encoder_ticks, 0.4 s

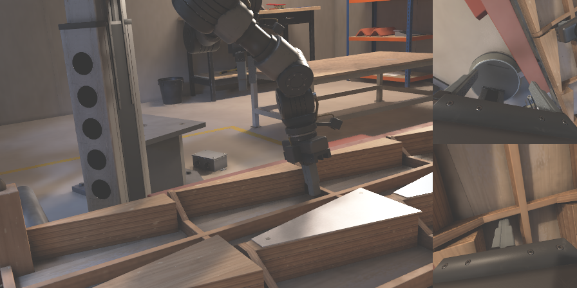R joints 41 18 -88 51 -37 -33 63, 499 -221 501, 19 -6 -98, 68 -71 18, 0. L joints 5 -5 -50 106 2 -113 49, 316 -25 721, 0 0 -100, 0 -100 0, 110. Torso joints 722. Camera 588 -1235 900, -28 92 -27, 96 27 -7
2516,2247,1050,2625,1626,1678,2762,0,2108,1988,1480,3252,2067,759,2601,110,722

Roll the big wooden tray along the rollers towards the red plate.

2533,2393,1123,2940,1455,1551,2907,40,2108,1987,1479,3251,2067,760,2600,110,722
